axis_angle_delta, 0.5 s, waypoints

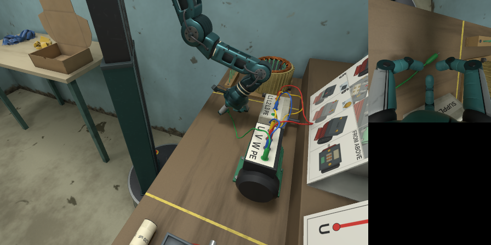R 304 -110 797, 1 54 -84, 88 40 27, 29, tips 0 -23 136, 19 11 136, -20 11 136. Base. Camera 14 -813 1355, 9 75 -65, 99 -16 -5

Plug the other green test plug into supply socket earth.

position: 0.2 2.7 -2.5; rotation: -0.90 0.02 -0.43 2.9; gripper: 3.0; thumb: 0.0 0.1 0.0; index: -0.1 0.0 0.0; middle: 0.0 0.0 0.1
base: 0.0 0.0 0.0
